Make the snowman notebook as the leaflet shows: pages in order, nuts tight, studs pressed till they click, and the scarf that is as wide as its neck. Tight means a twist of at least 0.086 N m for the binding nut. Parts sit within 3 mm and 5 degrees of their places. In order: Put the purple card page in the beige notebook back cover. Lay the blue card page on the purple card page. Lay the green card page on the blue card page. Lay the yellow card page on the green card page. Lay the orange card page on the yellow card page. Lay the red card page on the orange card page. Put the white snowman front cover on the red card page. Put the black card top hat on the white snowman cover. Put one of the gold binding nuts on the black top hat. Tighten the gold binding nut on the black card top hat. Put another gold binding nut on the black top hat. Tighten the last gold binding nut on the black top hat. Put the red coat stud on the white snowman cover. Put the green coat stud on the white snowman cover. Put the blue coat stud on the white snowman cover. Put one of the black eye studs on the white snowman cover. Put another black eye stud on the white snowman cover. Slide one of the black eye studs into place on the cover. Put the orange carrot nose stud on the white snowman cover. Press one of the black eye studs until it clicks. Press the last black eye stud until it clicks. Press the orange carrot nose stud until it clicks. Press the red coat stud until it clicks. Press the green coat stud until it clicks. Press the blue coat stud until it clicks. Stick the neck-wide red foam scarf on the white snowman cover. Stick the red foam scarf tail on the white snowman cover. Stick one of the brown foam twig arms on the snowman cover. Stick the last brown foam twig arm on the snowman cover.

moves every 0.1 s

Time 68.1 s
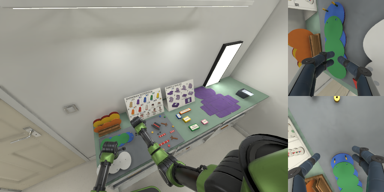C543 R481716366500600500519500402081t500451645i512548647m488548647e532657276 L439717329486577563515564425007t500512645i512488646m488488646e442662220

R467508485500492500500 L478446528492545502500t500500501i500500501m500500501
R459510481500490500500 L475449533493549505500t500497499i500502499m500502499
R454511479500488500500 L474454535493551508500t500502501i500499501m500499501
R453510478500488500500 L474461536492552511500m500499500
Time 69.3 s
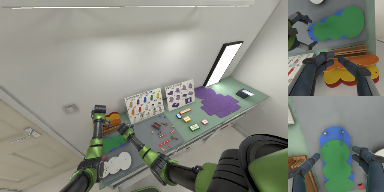C543 R456723354501600500539500408081t500451645i512548647m488548647e523654276 L416696363522597506402522500007t500513646i512488647m488488646e435649272

L476507539504559517500
L476508539508559516500
L476508538511559515500
L477506537513556513500
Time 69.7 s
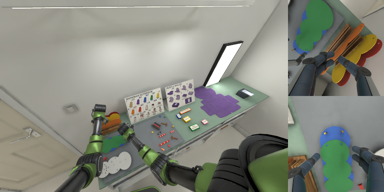C543 R456723354501600500539500408081t500451645i512548647m488548647e523654276 L408699375508600503420505560007t500513646i512488647m488488646e433646277

L478503534513552510500
L482501527512541507500
L488499519510529505500
L494499511507517502500
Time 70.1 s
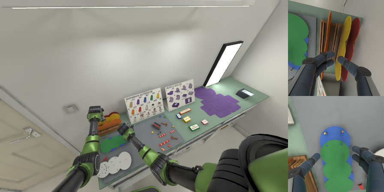C543 R456723354501600500539500408081t500451645i512548647m488548647e523654276 L402699384503599511453492588007t500513646i512488647m488488646e430645278

L498499505
hold
L501499499501501500500
hold
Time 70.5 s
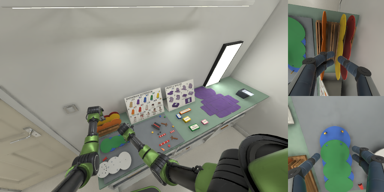C543 R456723354501600500539500408081t500451645i512548647m488548647e523654276 L402699385504599513457490590007t500513646i512488647m488488646e429645277

hold
L501499499
hold
hold
L502498499
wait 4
R497500497
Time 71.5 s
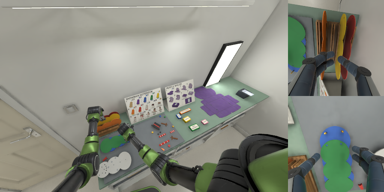C543 R456723354501600500539500408081t500451645i512548647m488548647e523654276 L402699385504599513457490590007t500513646i512488647m488488646e429645277

R492502495
R482506492
R474509489500499501500
R470512487
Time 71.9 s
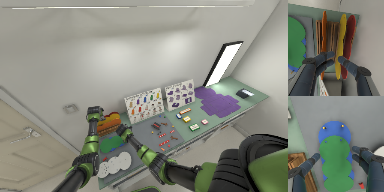C543 R452724352501600500540500408081t500451645i512548647m488548647e520653277 L402699385504599513457490590007t500513646i512488647m488488646e429645277

R471515487
R479517490
R487518493500499500500
R494515497
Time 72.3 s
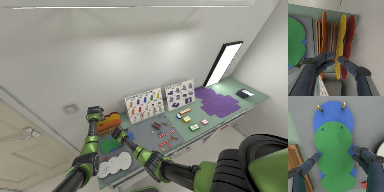C543 R444729349500600500540500409081t500451645i512548647m488548647e515650279 L402699385504599513457490590007t500513646i512488647m488488646e429645277

R499512498
hold
hold
Rm500499500
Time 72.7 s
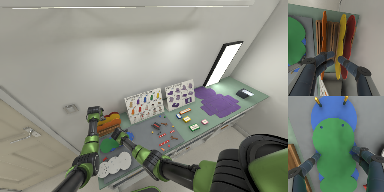C543 R443732349500600500541500409081t500450645i512548647m488549647e513649280 L402699385504599513457490590007t500513646i512488647m488488646e429645277

Rt500505500i500496500m500496500
Rt500511500i500489500m500488500
Rt500507500i500495500m500495500
Rt500513500i500489500m500489500
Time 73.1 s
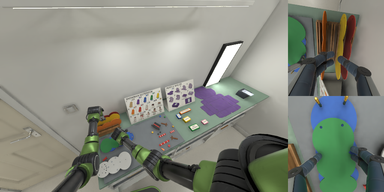C543 R443732349500600500541500409071t500456645i512544646m488545646e513649280 L402699385504599513457490590007t500513646i512488647m488488646e429645278

Rt500518498i500485499m500485499
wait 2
R502499499
R502495498
R505487498
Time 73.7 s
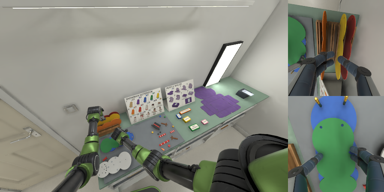C543 R443732349500600500541500409068t500458645i512542647m488544647e513649280 L402699385504599513457490590007t500513646i512488647m488488646e429645277

R508478498501501501500
R514475500
R520478503
R523487506
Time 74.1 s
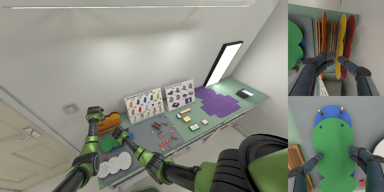C543 R446726349500600501540501408068t500458645i512542647m488544647e518652277 L402699385504599513457490590007t500513646i512488647m488488646e429645277

R523495508
R519501507
R513503504
R508502502
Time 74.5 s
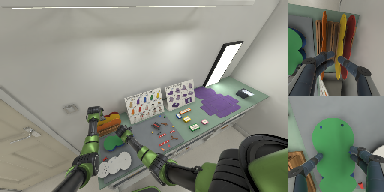C543 R452725351500600500540500408068t500458645i512542647m488544647e521654276 L402699385504599513457490590007t500513646i512488647m488488646e429645277

hold
L501499498
hold
hold
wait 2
